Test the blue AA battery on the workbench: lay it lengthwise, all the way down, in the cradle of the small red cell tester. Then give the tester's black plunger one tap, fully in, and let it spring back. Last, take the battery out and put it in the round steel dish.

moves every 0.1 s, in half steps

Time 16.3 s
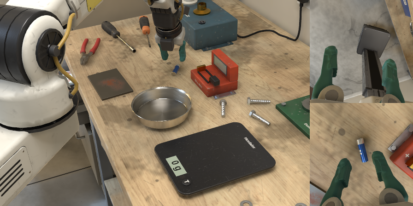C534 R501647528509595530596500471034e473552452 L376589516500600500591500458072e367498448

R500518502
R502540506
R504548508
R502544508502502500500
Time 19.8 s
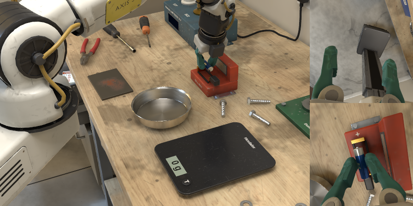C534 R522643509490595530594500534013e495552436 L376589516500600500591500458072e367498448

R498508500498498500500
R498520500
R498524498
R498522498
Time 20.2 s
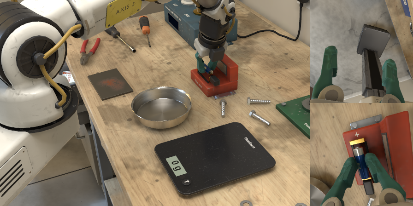C534 R522647510489595529594500535013e495555437 L376589516500600500591500458072e367498448

R500516498
R500508498500500498512
hold
hold
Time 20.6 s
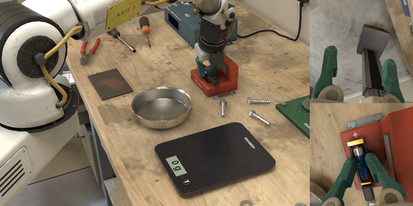C534 R522650510490595529594500535019e495557437 L376589516500600500591500458072e367498448

hold
hold
hold
R498478496
R500458492500500500475
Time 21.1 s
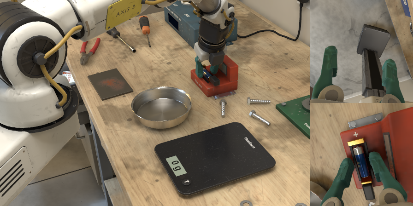C534 R522648509490595528594500535025e495556437 L377589516500600500591500458072e367498448

R507460476496500498500
R516476453492500496500
R524490429486500495500
R528500414484500495500
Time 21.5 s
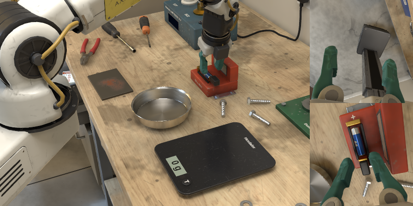C534 R525643500492597523594499534025e496547433 L376589516500600500591500458072e367498448

R526512427486502497500
R516520453490500499500
R505528480492500498500
R496526500
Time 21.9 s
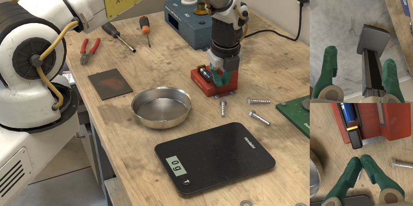C534 R529647490494599515594500534000e497546431 L377589516500600500591500458072e367498448

R491516516
R489504521
R491498516
R493496510
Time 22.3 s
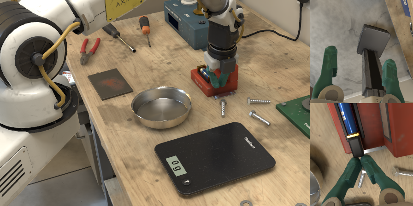C534 R528649493494599515594500534000e496549434 L377589516500600500591500458072e367498448

R494496508
L498500500
R502496492
R507494476
